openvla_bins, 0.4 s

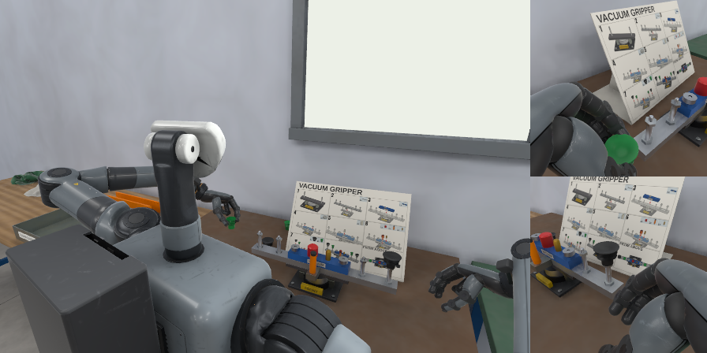R 415 285 673, -60 73 32, 11 -32 94, 33, tips 16 22 123, 26 71 125, 6 71 124, -13 40 66. L -122 156 1022, 40 90 -19, -77 21 -61, 23, tips 16 -26 123, 25 -67 125, 6 -65 124, -14 -43 56. Base. Camera 648, -1 -95 -31

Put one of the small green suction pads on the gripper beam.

128 128 128 128 128 128 86 128 128 128 128 128 128 128 128 128 128 128 128 200 116 102 130 157 139 22 128 128 128 128 128 128 128 128 128 128 128 128 128 128 128
